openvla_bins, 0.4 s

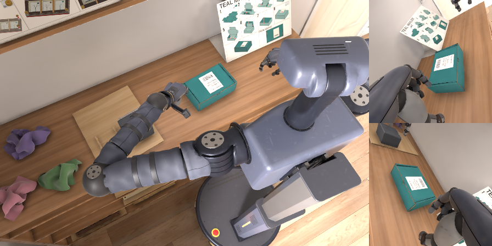R 362 -225 1199, -15 39 91, -94 -35 0, 25, tips 15 19 124, 15 74 126, 7 44 74, -10 40 66, -22 39 59. L -13 -92 1137, 9 30 95, -46 86 -22, 40, tips 15 -9 124, 15 -84 126, 6 -44 75, -10 -40 66, -21 -39 60. Base. Camera 1171, -1 -44 -90

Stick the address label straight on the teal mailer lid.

done
